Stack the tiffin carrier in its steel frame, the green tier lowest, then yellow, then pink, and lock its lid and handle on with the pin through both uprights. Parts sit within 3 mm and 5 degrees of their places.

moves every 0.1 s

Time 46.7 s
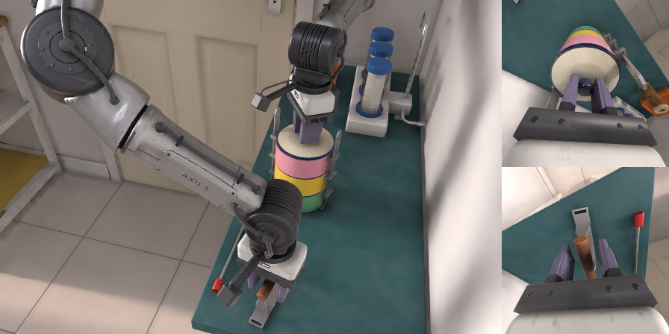C542 R509654350500600500411500546042e446561371 L527624414500600500474500596024e558566489

hold
R500500500500500500460 L500500500500500500516
R500500500500500500460
R500500500500500500460
hold
R500500500500500500464
hold
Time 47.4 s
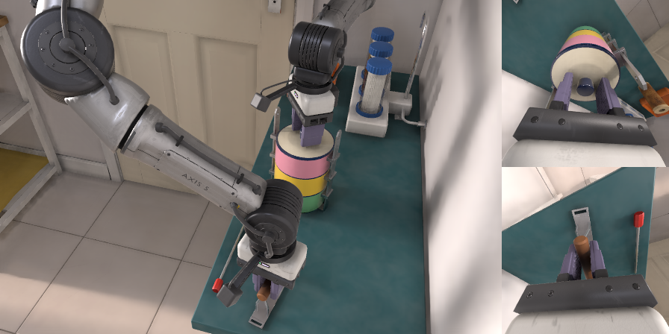C542 R509654350500600500411500546018e446561371 L527624414500600500474500596040e558566489

hold
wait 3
R500494500 L501495500
R500487500 L502489502500499500500
R500476499 L506482507500495500500
R501465500 L512478515500491500500
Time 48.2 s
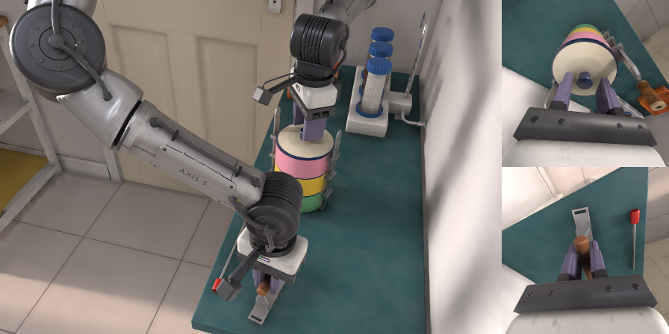C542 R509649350500600500411500546017e443559369 L528620415500600500471500596040e560566490

R501455502500498500500 L519477524500487500500
R502449506500496500500 L524478530500483500500
R504447512501492500500 L526482533501481500500
R507449518501488500500e491477485 L527485534501480500500
R509457524501483500500 L526487533500481500500
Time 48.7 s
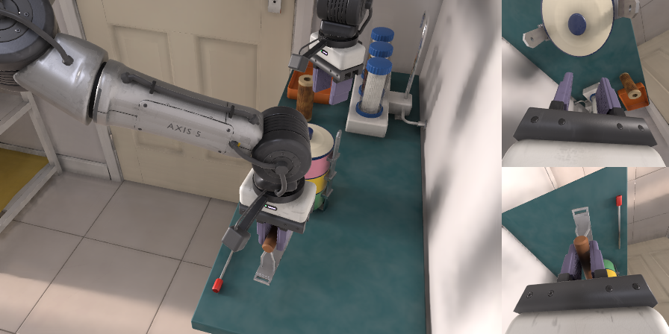C542 R511624354500600500407501536017e435548361 L540610430500600500444500583040e570567506

R509464528500481501500 L525488532500482500500
R509472530500481501500 L521491527500485500500
R510477529501481500500 L516493521500488500500
R510482529501480500500 L510496513500492500500
R510485529500480500500 L506497507501495500500
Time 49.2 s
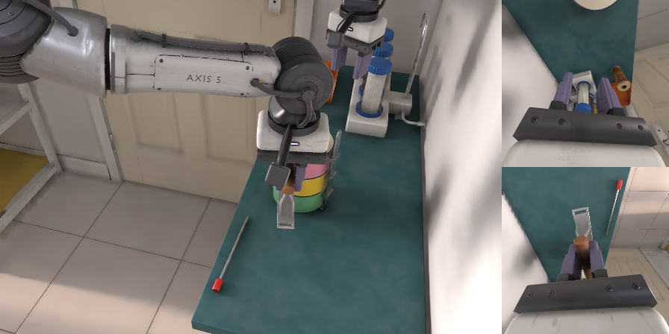C542 R516610369500600500400500503017e437544358 L550605443500600499425501567040e575567520

R510486529500480500500 L503499504
R510486528500480500500 L501499502500499500500
R510487529501481500500
R510487529501481500500
R509486529500481500500
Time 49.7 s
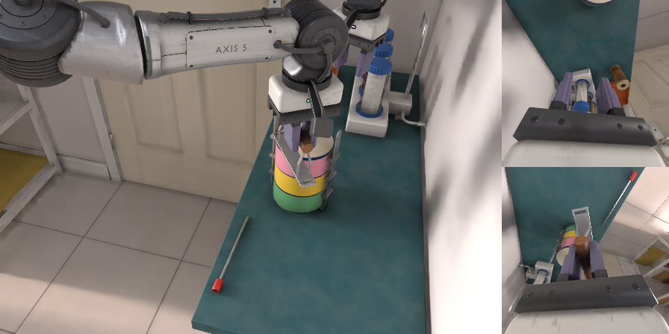C542 R521603384500600500405500468017e444546358 L551605444500600500424500565040e575567521

R509486529500480500500
R509487529500480500500
R510488529500481500500
R510489529501481500500
R510490528501481501500
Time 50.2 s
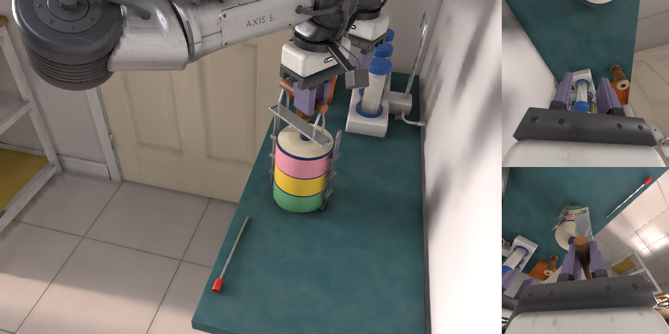C542 R525596399500600500423500437017e454547360 L551605444500600500424500565040e575567521

R509492528500481501500
R509496528500481500500
R507503522500485500500
R505508515501490500500
R502510507
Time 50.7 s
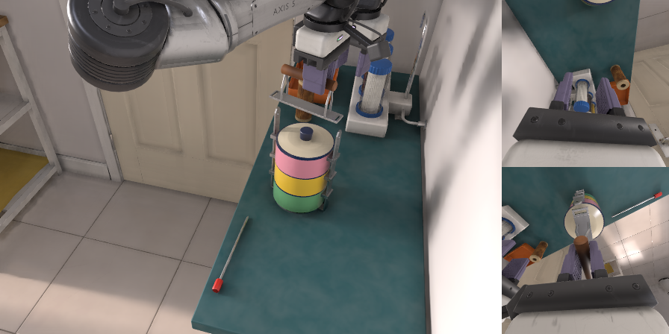C542 R529596412499600500444500417017e464550363 L551605444500600500424500565040e575567521

R501508503
R500505500500500500500
hold
R500501500
hold
